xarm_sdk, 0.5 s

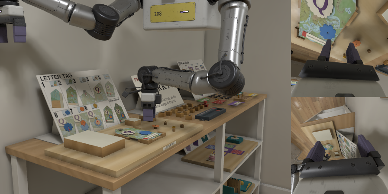R 611 -315 404, 0 0 -100, 0 -100 0, 94. L 189 -43 92, 0 0 -100, -92 -39 -1, 44. Base. Camera 1192 627 384, -81 -56 -17, -57 82 0
right.set_servo_cartesian([610.5, -314.7, 403.7, -180.0, 0.0, 0.0])
right.set_gripper_position(850)
left.set_servo_cartesian([189.1, -43.0, 91.6, -179.7, 0.1, -67.3])
left.set_gripper_position(401)
base.move(0.0, 0.0, 0.0)

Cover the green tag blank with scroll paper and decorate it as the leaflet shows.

right.set_servo_cartesian([610.1, -314.7, 403.4, -180.0, 0.0, 0.0])
left.set_servo_cartesian([123.3, -54.7, 86.2, -179.8, 0.2, -67.4])
base.move(-0.2, 0.0, 0.0)
